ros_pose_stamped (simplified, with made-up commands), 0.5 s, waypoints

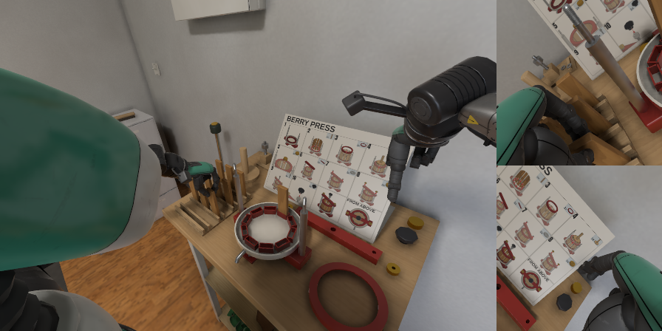R 559 -262 293, 0 0 -100, 100 -1 0, 96, tips 15 -12 123, 23 106 124, 6 106 125, -10 40 66, -21 39 60. L 544 213 120, 12 -3 -99, -95 29 -12, 6, tips 15 -33 123, 22 -54 125, 9 -54 124, -10 -40 64, -21 -39 58. Base. Camera 119 -205 580, 71 44 -54, 47 -88 -10
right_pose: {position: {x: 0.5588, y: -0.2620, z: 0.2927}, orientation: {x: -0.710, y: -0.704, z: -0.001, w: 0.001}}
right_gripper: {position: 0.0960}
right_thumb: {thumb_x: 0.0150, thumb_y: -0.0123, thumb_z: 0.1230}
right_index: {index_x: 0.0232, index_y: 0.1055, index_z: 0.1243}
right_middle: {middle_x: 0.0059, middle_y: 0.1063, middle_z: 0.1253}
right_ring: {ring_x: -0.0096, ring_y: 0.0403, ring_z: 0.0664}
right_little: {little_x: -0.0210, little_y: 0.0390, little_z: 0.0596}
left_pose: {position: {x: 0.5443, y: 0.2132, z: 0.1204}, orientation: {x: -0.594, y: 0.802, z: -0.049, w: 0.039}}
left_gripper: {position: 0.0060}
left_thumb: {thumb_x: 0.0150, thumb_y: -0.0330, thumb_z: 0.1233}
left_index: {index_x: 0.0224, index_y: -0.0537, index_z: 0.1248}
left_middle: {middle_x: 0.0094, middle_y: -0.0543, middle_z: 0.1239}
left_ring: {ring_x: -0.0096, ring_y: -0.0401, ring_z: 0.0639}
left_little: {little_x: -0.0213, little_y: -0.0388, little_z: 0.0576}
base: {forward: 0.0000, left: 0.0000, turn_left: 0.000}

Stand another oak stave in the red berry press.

right_pose: {position: {x: 0.5588, y: -0.2621, z: 0.2927}, orientation: {x: -0.710, y: -0.704, z: -0.001, w: 0.001}}
right_thumb: {thumb_x: 0.0149, thumb_y: -0.0120, thumb_z: 0.1231}
right_index: {index_x: 0.0231, index_y: 0.1056, index_z: 0.1242}
right_middle: {middle_x: 0.0060, middle_y: 0.1063, middle_z: 0.1253}
right_ring: {ring_x: -0.0096, ring_y: 0.0404, ring_z: 0.0663}
right_little: {little_x: -0.0209, little_y: 0.0388, little_z: 0.0605}
left_pose: {position: {x: 0.5324, y: 0.1950, z: 0.1721}, orientation: {x: -0.571, y: 0.819, z: -0.050, w: 0.038}}
left_gripper: {position: 0.0000}
left_thumb: {thumb_x: 0.0220, thumb_y: -0.0761, thumb_z: 0.0980}
left_index: {index_x: 0.0184, index_y: -0.0307, index_z: 0.1127}
left_middle: {middle_x: 0.0042, middle_y: -0.0333, middle_z: 0.1118}
left_ring: {ring_x: -0.0095, ring_y: -0.0401, ring_z: 0.0584}
left_little: {little_x: -0.0202, little_y: -0.0398, little_z: 0.0541}
